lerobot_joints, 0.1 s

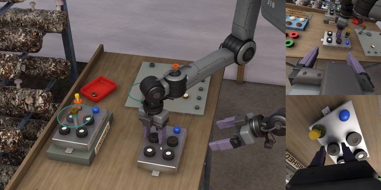R joints 1 0 -14 90 13 -91 -35, 429 -164 58, 0 1 -100, -59 81 0, 51. L joints 23 41 -109 120 52 -30 21, 277 11 162, 66 -56 -50, -64 -77 0, 94. Torso joints 638. Base. Camera 798 893 1111, -24 -75 -61, -94 33 -5
{"right_j1.pos": 1.0, "right_j2.pos": -0.3, "right_j3.pos": -14.3, "right_j4.pos": 90.0, "right_j5.pos": 13.2, "right_j6.pos": -90.9, "right_j7.pos": -35.2, "right_grip.pos": 55, "left_j1.pos": 22.7, "left_j2.pos": 41.4, "left_j3.pos": -108.7, "left_j4.pos": 119.7, "left_j5.pos": 52.0, "left_j6.pos": -30.1, "left_j7.pos": 21.4, "left_grip.pos": 100, "t1.pos": 637.5, "forward.pos": 0.0, "left.pos": 0.0, "turn_left.pos": 0.0}

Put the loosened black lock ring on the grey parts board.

{"right_j1.pos": 2.1, "right_j2.pos": 0.0, "right_j3.pos": -17.4, "right_j4.pos": 88.8, "right_j5.pos": 25.6, "right_j6.pos": -91.1, "right_j7.pos": -18.1, "right_grip.pos": 55, "left_j1.pos": 22.8, "left_j2.pos": 41.4, "left_j3.pos": -108.7, "left_j4.pos": 119.7, "left_j5.pos": 52.0, "left_j6.pos": -30.1, "left_j7.pos": 21.4, "left_grip.pos": 100, "t1.pos": 637.5, "forward.pos": -0.1, "left.pos": 0.1, "turn_left.pos": 0.0}
